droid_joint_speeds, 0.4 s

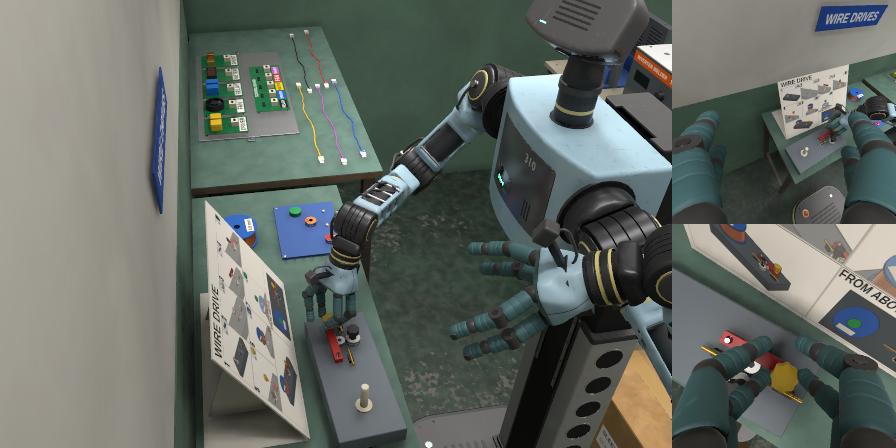R joints 23 24 -49 109 27 -84 110, 449 -49 92, 31 20 -93, 55 -84 0, 20, tips 18 -18 131, 19 18 131, -19 20 131, -19 -20 131. L joints -23 57 84 138 -67 90 -83, 328 332 511, 74 -44 -51, -45 -89 10, 112, tips 19 66 131, 19 -66 131, -19 -66 131, -19 66 131. Torso joints 785. Base. Camera 596 837 1056, -15 -77 -62, -98 18 1

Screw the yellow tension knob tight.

[-0.13, -0.56, 0.11, -0.26, -0.89, -0.59, 1.44, 0.82, 0.000, 0.000, 0.000, 0.000, 0.000, 0.000, 0.000, -0.002, 0.000, 0.000, 0.003, 0.000, 0.00, 0.00, -0.01, 0.00, 0.00, -0.01, 0.00, 0.00, 0.000, 0.000, 0.000, 0.000, 0.000, 0.000, 0.000, 0.000, 0.000, 0.000, 0.000, 0.000, 0.001, 0.000, 0.000, 0.000]
